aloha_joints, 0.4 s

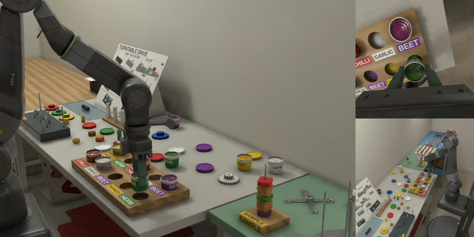R joints 16 23 104 0 52 -8, 405 -170 84, 0 0 -100, -15 -99 0, 47. Torso joints 433. Base. Camera -24 -1276 629, 42 85 -31, 89 -45 -2
[0.287, 0.409, 1.824, 0.002, 0.909, -0.141, 0.42, 0.433, 0.000, 0.000, 0.000]

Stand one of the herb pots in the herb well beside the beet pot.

[0.286, 0.450, 1.851, 0.002, 0.840, -0.141, 0.40, 0.433, 0.000, 0.000, 0.000]
